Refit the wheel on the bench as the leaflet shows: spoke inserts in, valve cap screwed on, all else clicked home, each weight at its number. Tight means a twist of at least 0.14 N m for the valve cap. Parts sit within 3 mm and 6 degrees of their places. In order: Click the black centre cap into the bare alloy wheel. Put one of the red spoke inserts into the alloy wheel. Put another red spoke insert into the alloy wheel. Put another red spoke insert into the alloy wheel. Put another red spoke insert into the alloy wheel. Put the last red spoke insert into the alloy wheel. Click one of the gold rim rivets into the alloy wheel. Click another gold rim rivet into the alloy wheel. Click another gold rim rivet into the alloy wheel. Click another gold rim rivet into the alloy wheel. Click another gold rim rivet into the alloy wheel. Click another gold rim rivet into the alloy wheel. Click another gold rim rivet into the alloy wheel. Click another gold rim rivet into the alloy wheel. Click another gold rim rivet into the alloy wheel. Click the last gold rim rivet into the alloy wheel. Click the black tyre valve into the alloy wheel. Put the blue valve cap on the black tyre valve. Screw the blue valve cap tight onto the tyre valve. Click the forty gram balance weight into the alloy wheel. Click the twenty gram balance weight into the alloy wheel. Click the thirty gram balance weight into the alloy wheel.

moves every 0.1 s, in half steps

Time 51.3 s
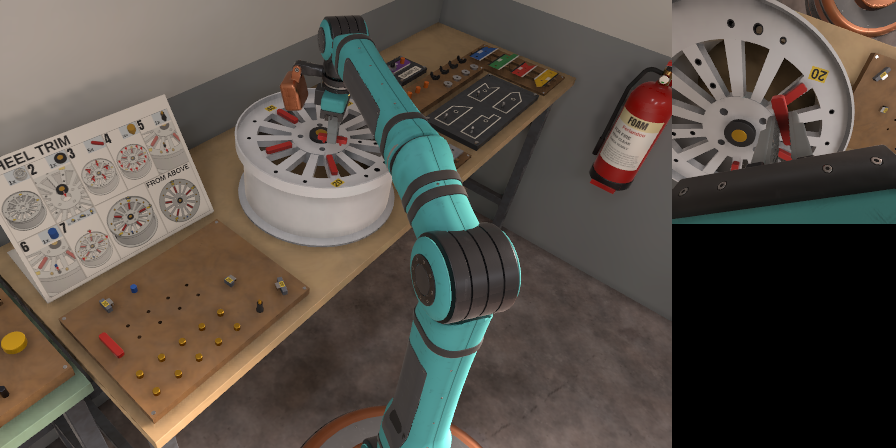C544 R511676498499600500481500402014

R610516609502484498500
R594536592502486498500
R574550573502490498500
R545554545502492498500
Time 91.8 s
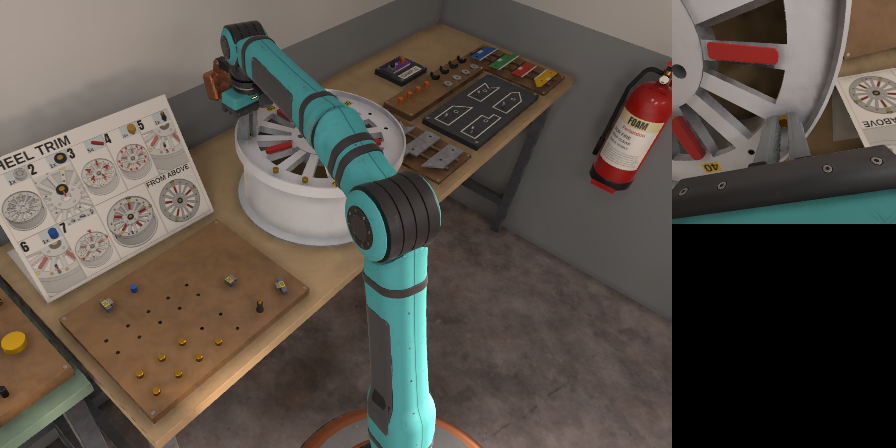C544 R459693515500600500435500424011

R500520497
hold
R500512497
R500506497
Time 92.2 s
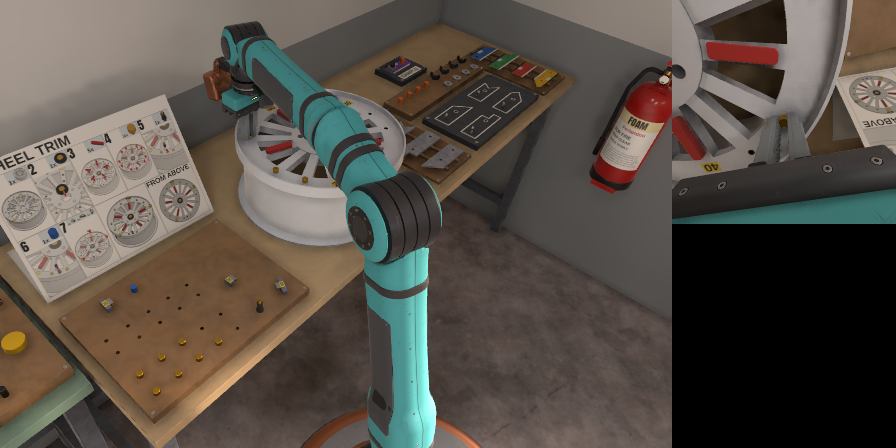C544 R459693515500600500435500424011

R500498497
R500494497500500500500
R500492497
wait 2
R500494497500500500517
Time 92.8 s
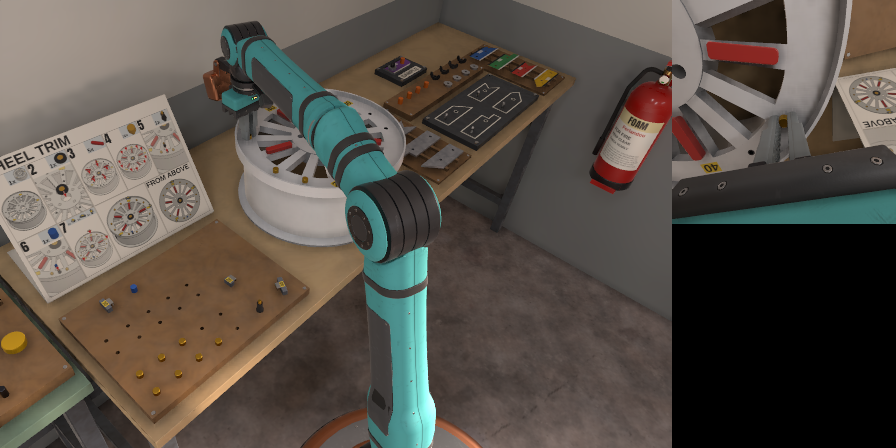C544 R459693515500600500435500424011

R500496497
R500494497
R500494497
R500484497
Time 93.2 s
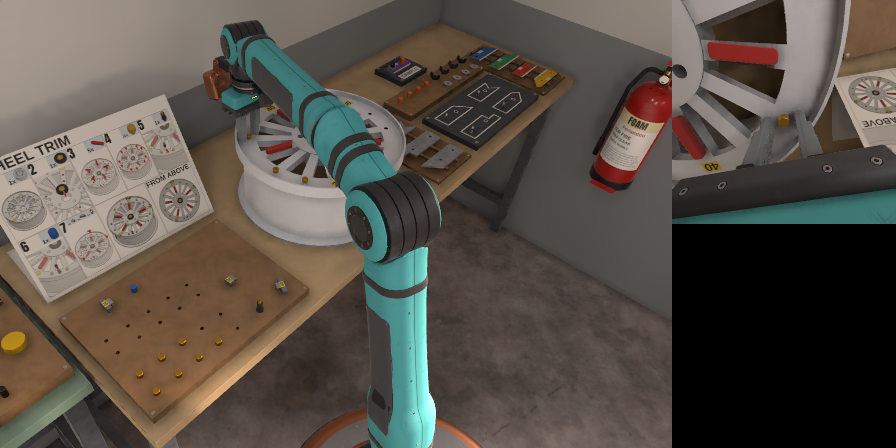C544 R459692515500600500435500424028

R500474494
R500460476
R498452449
R498454406
